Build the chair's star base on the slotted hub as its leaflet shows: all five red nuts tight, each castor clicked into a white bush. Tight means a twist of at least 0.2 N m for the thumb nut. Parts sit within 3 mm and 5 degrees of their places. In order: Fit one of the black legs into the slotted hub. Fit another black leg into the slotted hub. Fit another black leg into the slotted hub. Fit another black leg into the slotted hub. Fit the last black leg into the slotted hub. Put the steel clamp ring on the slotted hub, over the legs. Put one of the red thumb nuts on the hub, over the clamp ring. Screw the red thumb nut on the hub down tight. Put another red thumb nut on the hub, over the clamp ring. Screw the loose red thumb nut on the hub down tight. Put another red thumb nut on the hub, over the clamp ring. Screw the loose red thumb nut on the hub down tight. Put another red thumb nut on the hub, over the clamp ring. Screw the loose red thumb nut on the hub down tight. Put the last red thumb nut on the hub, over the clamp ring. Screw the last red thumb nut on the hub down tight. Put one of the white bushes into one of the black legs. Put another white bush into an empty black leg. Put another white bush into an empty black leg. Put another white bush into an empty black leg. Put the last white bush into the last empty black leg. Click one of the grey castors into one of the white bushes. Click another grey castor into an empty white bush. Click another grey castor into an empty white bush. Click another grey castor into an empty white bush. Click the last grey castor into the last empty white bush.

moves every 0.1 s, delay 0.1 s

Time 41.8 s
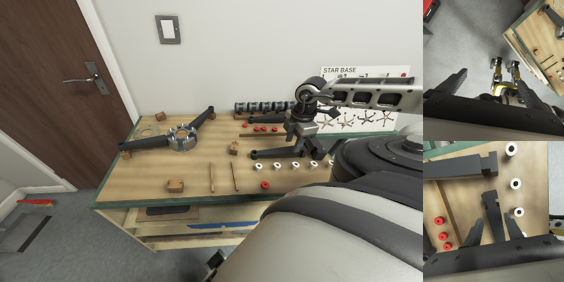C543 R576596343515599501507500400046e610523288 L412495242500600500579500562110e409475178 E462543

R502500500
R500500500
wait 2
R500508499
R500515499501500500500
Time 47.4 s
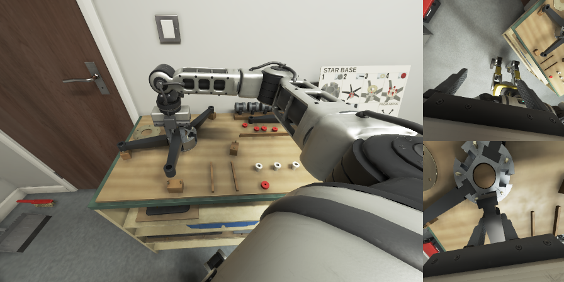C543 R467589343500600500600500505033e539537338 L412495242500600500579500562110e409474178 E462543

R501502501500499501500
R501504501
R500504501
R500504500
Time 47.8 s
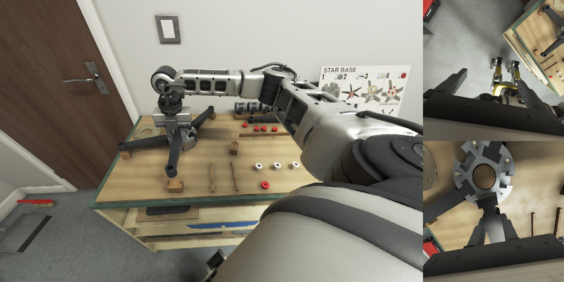C543 R467591344499600500600501506033e540538338 L413495242500600500579500562110e409474178 E462543

R500505499
R500505500
R500505500
R500505500
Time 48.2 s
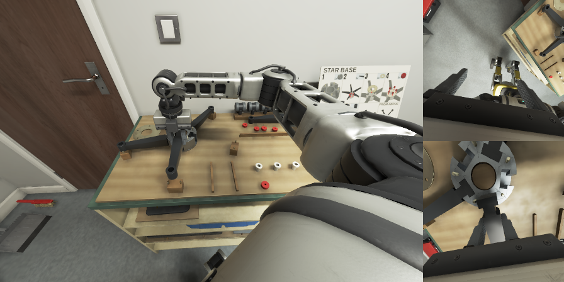C543 R467593343499600500600501506033e540538338 L412495242500600500579500562110e409474178 E462543

R500505500
R500505500
R500505500
R500505500
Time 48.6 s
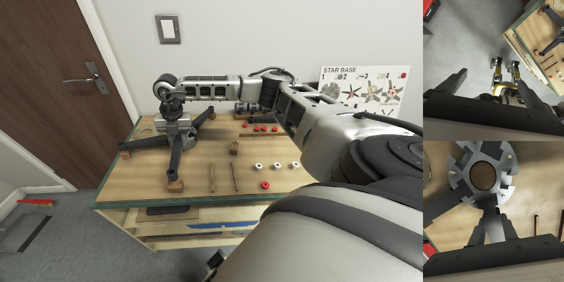C543 R467596343499600500600501506033e540540338 L412495242500600500579500562110e409474178 E462543

R500505500
R500505500
R500505500
R500505500
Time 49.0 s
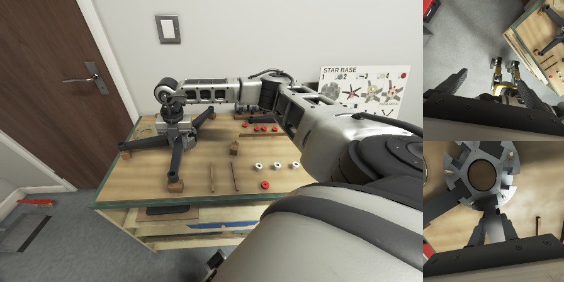C543 R467598343499600500600501506033e540541338 L412495242500600500579500562110e409474178 E462543

R500505500
R500505500
R500505500
R500505500
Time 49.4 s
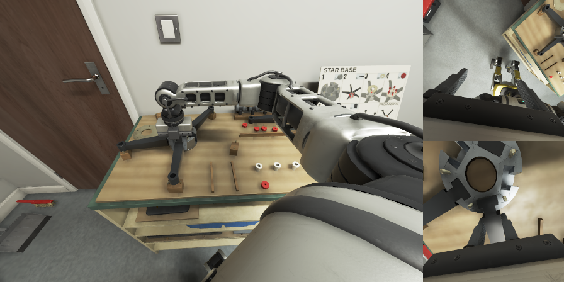C543 R467600343499600500600501506033e540542338 L412495242500600500579500562110e409474178 E462543

R500505500
R500506500
R500504500
hold
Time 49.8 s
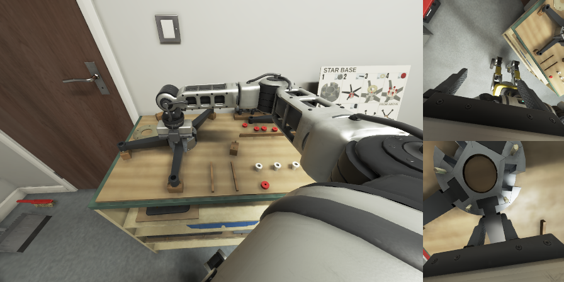C543 R467603343499600500600501506033e539543337 L412495242500600500579500562110e409474178 E462543

hold
R500501500500500500513
hold
hold
hold
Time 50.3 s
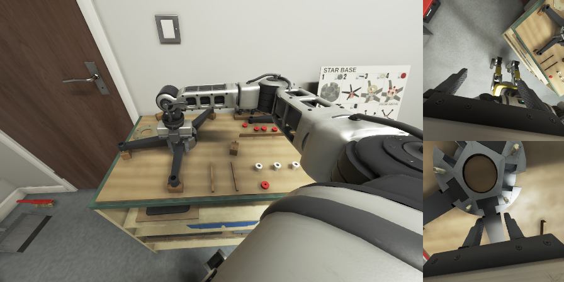C543 R467603343499600500600501506046e539543337 L412495242500600500579500562110e409474178 E462543

R500495500
R500486500
R505477500
R513470501
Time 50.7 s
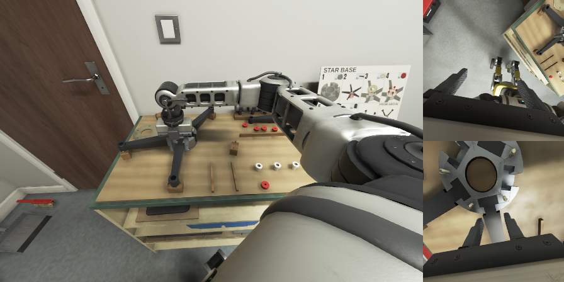C543 R468598343499600500600501506046e540541338 L412495242500600500579500562110e409474178 E462543

R527471502500501500500
R544478502501501500500
R555485503501501500500e552488492
R558487503501501499500
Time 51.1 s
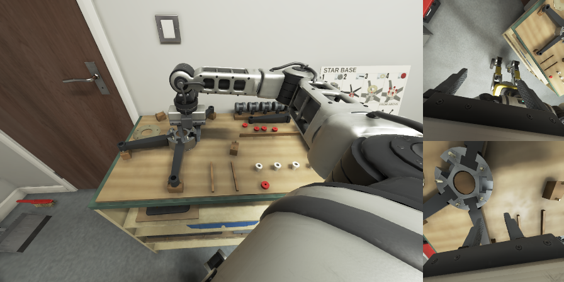C543 R486588344499600501600501504046e558536336 L413495242500600500579500562110e409474178 E462543

R559489503501501499500
R559492503502501499500
R559494503502501500500
R560495503502501500500
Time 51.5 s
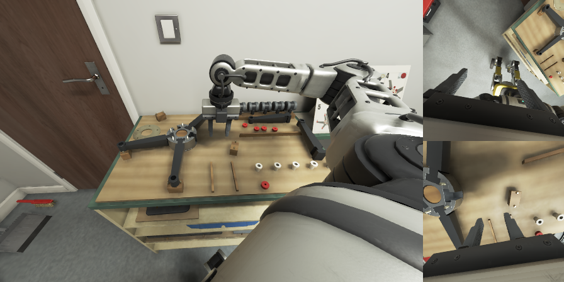C543 R508584346499600504600501503046e576534329 L412495242500600500579500562110e409475178 E462543

R560497503502502499500
R559498503502502499500
R559500504502501499500
R560502503502501499500
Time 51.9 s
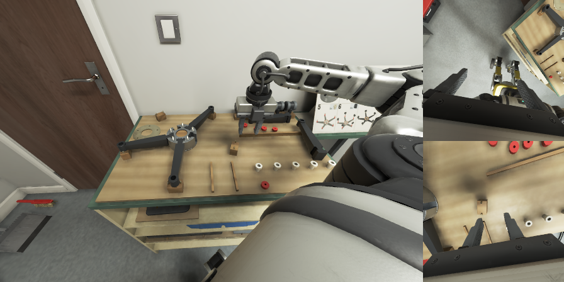C543 R538583347500600508600500500046e601532307 L412495242500600500579500562110e409475178 E462543

R559504503502502500500
R559506503502502500500e522499456
R559508503502501499500e517501459
R558510504502501499500e514500461
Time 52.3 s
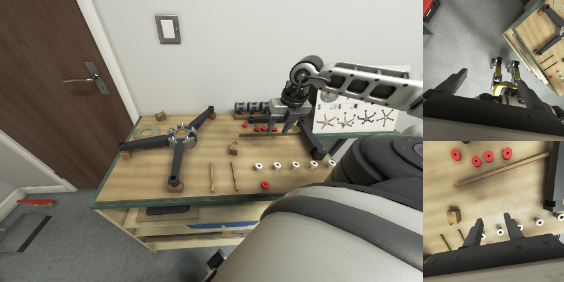C543 R564585348500599511600500498046e611530288 L412495242500600500579500562110e409474178 E462543

R558512504502501500500e509497467
R558513503502501500500e507499470
R556514503e505501476
R552515503502501499500e503503482
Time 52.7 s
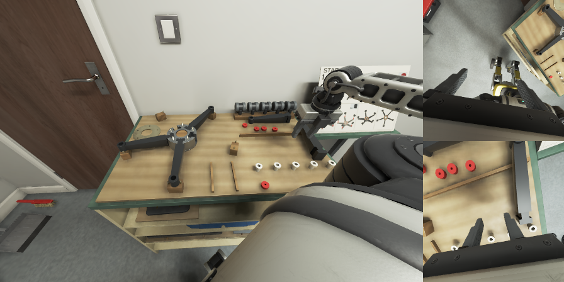C543 R586590350500599513600501497046e614530277 L413495242500600500579500562110e409475178 E462543

R544514502
R531510501501501500500
R518506501
R507502501
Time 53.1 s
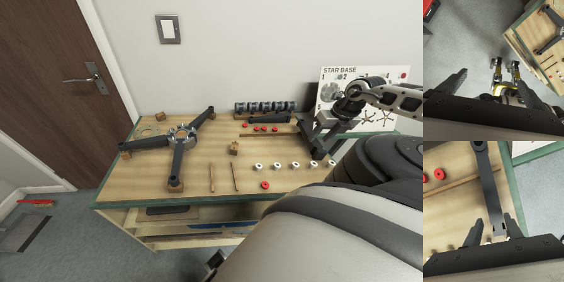C543 R603596350500599515600501496046e614531272 L412495242500600500579500562110e409475178 E462543

hold
hold
hold
hold
R499501499500500499500
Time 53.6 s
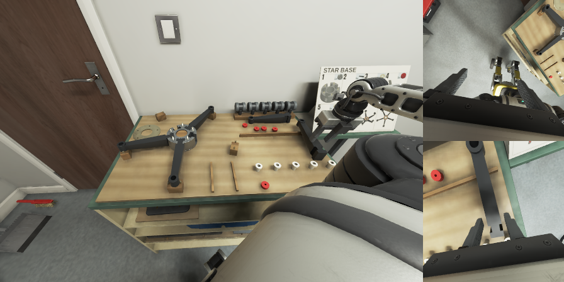C543 R604596350500599515600500496046e614531272 L412495242500600500579500562110e409474178 E462543

R498503499
R498508499
R499514500
R500516500
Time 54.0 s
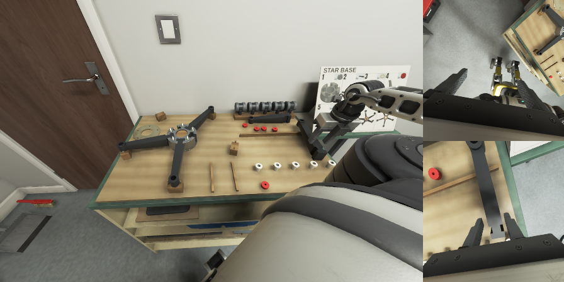C543 R603598350501599515600500496046e614531272 L412495242500600500579500562110e409474178 E462543

R500515500
R500511500
R500507500
R500504500
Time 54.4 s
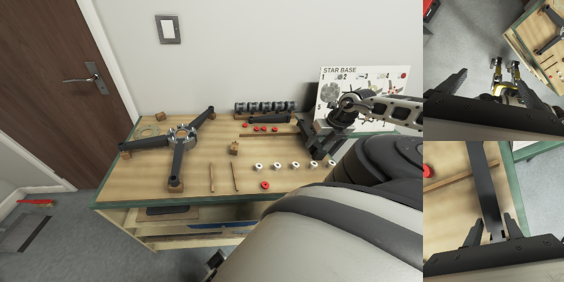C543 R603604350501599515600500496046e614531273 L412495242500600500579500562110e409474178 E462543

hold
hold
R500500500499500500460
R500500500499500500460
R500500500500500500460
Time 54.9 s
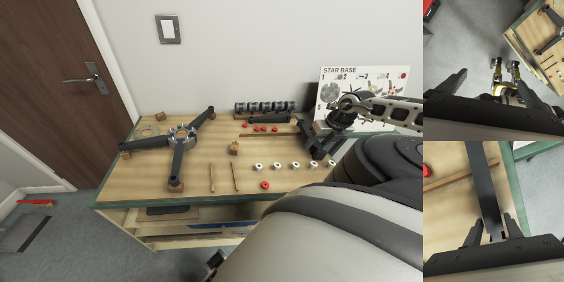C543 R603605350501599514600499496034e614531274 L412495242500600500579500562110e409474178 E462543

R500500500501500500490
R500500500500500500490
R500500500500500500490
hold
